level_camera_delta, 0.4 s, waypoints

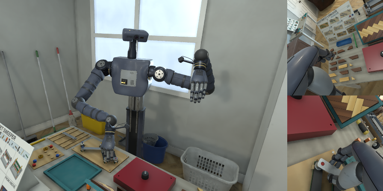R -157 676 852, -1 100 -1, 3 -1 -100, 18, tips 14 30 125, 24 63 125, 6 63 125, -10 42 56, -22 42 51. L 264 248 811, 0 100 0, 27 0 96, 96, tips 15 12 123, 21 -106 124, 4 -106 125, -13 -107 122, -28 -104 102. Base. Camera 718, 2 30 95, 100 -6 0

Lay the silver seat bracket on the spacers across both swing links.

R500506500500497499485t501512497i499494498m500495498r500500500l500500500 B500500500
